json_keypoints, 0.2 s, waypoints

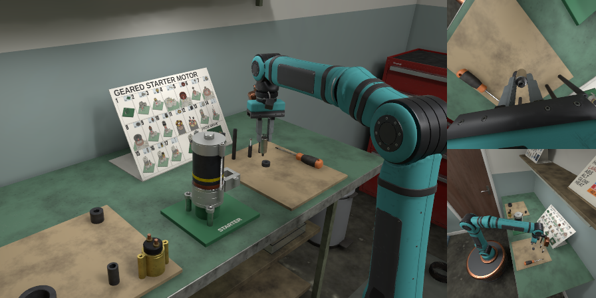R 592 -303 126, -7 6 -100, 64 77 0, 23. Base. Camera 8 739 654, 52 -73 -44, -80 -59 4
{"arm": {"points": [600.1, -309.5, 245.2, 578.3, -319.0, 125.6, 606.0, -286.0, 125.7]}, "base": [0.0, 0.0, 0.000]}

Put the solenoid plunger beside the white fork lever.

{"arm": {"points": [590.8, -253.9, 268.0, 571.9, -255.6, 148.4, 596.4, -235.4, 148.5]}, "base": [0.0, -0.2, 0.000]}
